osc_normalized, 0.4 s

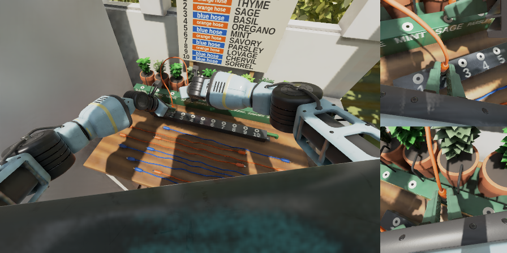R 702 -77 92, 70 11 -70, 15 -99 0, 13. L 637 13 62, 41 -57 -71, -82 -58 0, 13. Base. Camera 102 -9 622, 59 -7 -80, -12 -99 0

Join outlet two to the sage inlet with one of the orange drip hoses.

[0.002, -0.005, -0.066, 0.000, 0.000, 0.000, 1.00, -0.002, -0.004, -0.063, 0.000, 0.000, 0.000, 1.00, 0.000, 0.000, 0.000]
